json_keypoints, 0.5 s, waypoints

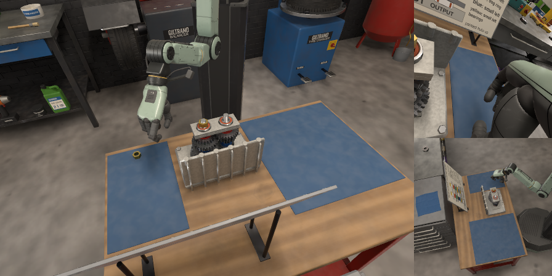R 558 -71 119, -2 0 -100, 99 -10 -2, 22, tips 22 27 129, 23 85 131, 8 52 89, -13 48 80. Base. Camera 1082 241 666, -68 -20 -70, -23 97 -6
{"arm": {"points": [560.4, -71.0, 238.7, 537.3, -68.6, 119.1, 579.2, -72.9, 118.4], "thumb": [21.8, 27.4, 129.1], "index": [22.7, 85.0, 130.9], "middle": [7.9, 52.1, 89.4], "ring": [-13.4, 48.4, 79.6]}, "base": [0.0, 0.0, 0.000]}

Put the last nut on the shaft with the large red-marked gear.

{"arm": {"points": [596.2, -205.2, 162.6, 576.3, -216.3, 42.9, 613.4, -195.9, 42.4], "thumb": [21.9, 27.6, 129.1], "index": [22.7, 84.9, 130.8], "middle": [8.0, 52.1, 89.6], "ring": [-13.4, 48.4, 79.8]}, "base": [0.1, 0.0, 0.000]}
